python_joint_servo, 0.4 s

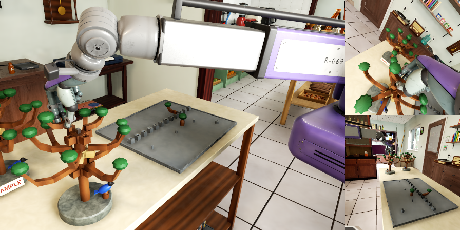R joints -66 95 168 -29 -70 51, 414 644 268, 2 0 -100, 95 32 2, 7, tips 15 38 122, 24 60 122, 7 59 123, -8 29 64, -17 31 57. Torso joints 706. Base. Camera -132 765 531, 72 -55 -42, -59 -81 5
arm.servo_j([-1.157, 1.650, 0.168, -0.511, -1.213, 0.898])
arm.gripper.move(0.007)
arm.move_thumb(0.015, 0.038, 0.122)
arm.move_index(0.024, 0.060, 0.122)
arm.move_middle(0.007, 0.059, 0.123)
arm.move_ring(-0.008, 0.029, 0.064)
arm.move_little(-0.017, 0.031, 0.057)
torso.move(0.706)
base.move(0.000, 0.000, 0.000)

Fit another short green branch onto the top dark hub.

arm.servo_j([-1.156, 1.642, 0.168, -0.501, -1.206, 0.896])
arm.gripper.move(0.000)
arm.move_thumb(0.016, 0.054, 0.115)
arm.move_index(0.023, 0.053, 0.121)
arm.move_middle(0.006, 0.050, 0.118)
arm.move_ring(-0.008, 0.029, 0.063)
arm.move_little(-0.016, 0.030, 0.058)
